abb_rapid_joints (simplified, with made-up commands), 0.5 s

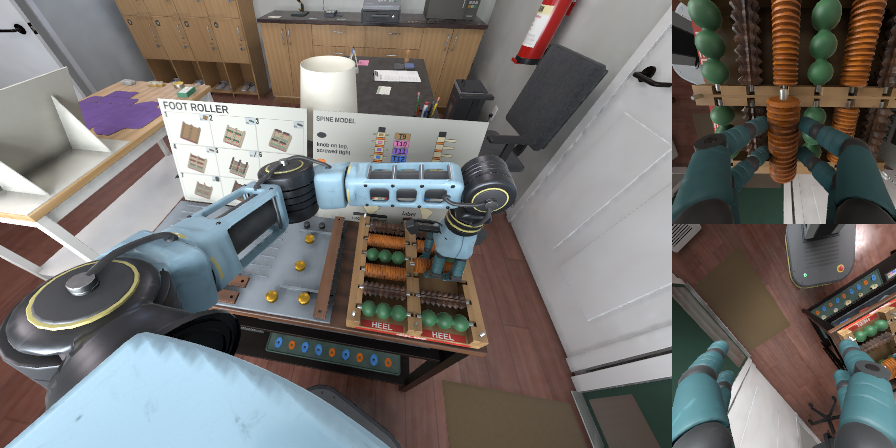R joints 122 84 -91 132 114 -110 -29, 316 -303 263, 0 0 -100, 16 99 0, 112, tips 19 -66 131, 19 66 131, -19 66 131, -19 -66 131. L joints 76 15 -76 87 -104 100 93, 466 10 101, -1 1 -100, 91 41 -1, 28, tips 19 21 130, 19 -23 131, -19 -23 131, -19 21 131. Torso joints 612. Base. Head 33 49. Camera 119 41 549, 55 36 -75, 55 -84 0
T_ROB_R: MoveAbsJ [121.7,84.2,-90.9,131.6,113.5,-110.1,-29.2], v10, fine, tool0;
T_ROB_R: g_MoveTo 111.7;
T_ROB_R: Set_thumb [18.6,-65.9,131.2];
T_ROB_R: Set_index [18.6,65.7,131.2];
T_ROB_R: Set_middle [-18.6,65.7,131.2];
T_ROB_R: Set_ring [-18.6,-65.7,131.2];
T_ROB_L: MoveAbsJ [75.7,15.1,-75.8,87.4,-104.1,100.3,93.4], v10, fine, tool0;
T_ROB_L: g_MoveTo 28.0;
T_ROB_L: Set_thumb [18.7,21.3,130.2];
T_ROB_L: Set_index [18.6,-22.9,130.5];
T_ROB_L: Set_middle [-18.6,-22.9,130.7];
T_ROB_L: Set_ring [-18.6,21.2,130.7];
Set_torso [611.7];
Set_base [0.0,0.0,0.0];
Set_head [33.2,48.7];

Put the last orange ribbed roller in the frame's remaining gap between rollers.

T_ROB_R: MoveAbsJ [121.7,84.2,-90.9,131.6,113.6,-110.0,-29.2], v10, fine, tool0;
T_ROB_L: MoveAbsJ [75.1,10.6,-77.5,81.4,-106.2,97.2,92.0], v60, fine, tool0;
T_ROB_L: g_MoveTo 13.5;
T_ROB_L: Set_thumb [18.7,12.2,127.3];
T_ROB_L: Set_index [18.6,-7.5,125.1];
T_ROB_L: Set_middle [-18.6,-7.5,125.3];
T_ROB_L: Set_ring [-18.6,5.3,125.4];
